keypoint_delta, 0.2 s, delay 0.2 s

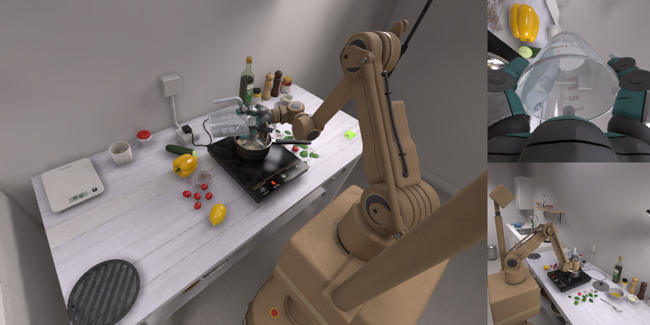R 41 536 753, -98 17 -12, -21 -77 60, 108, tips 0 -65 119, 56 32 120, -56 32 119. Camera 755, 7 72 69, 100 -9 0

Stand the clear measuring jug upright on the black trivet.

R495490499507502509500529491t500523499i469482494m531482494
